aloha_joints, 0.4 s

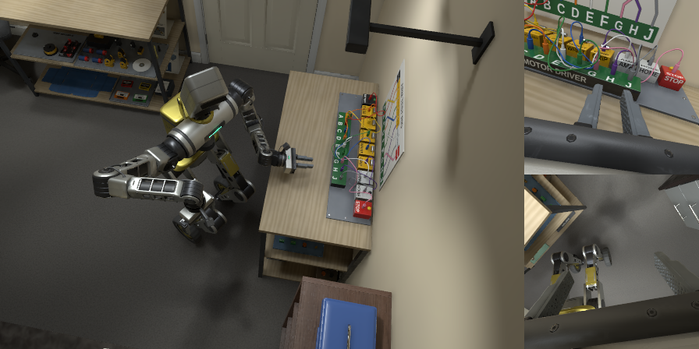R joints -7 126 31 107 -49 97 -148, 339 -318 335, 0 0 -100, 0 -100 0, 110. L joints -2 16 -31 125 -62 -83 -116, 432 262 90, 76 63 -18, 64 -77 0, 26. Torso joints 323. Base. Camera 836 -627 1634, -30 39 -87, 77 64 3
[-0.032, 0.284, -0.543, 2.179, -1.073, -1.452, -2.023, 0.23, -0.127, 2.199, 0.542, 1.871, -0.860, 1.690, -2.581, 1.00, 0.323, 0.000, 0.000, 0.000]

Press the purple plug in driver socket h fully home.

done
